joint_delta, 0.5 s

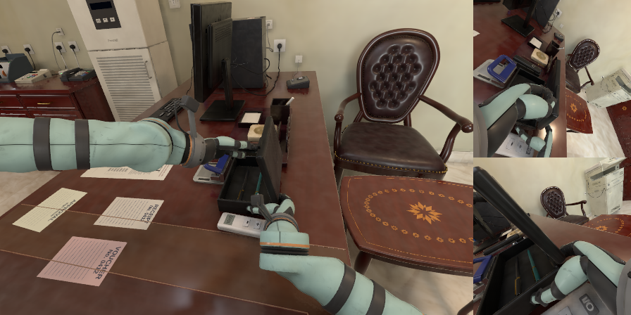R joints 72 15 -49 88 18 -86 169, 678 83 27, 59 69 -42, 70 -70 -15, 68, tips 12 -1 105, 18 80 106, 3 79 105. L joints 129 74 -112 103 115 -10 105, 656 96 182, 10 -96 -24, -86 -21 47, 0, tips 28 -66 80, 23 -91 103, 4 -34 54. Torso joints 96. Camera 272 24 436, 80 23 -55, 23 -97 -8

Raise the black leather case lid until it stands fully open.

R500500500499500501500485t502504500i500498500m500500500 L530431461486444577509500t500500501i501499499m500500500
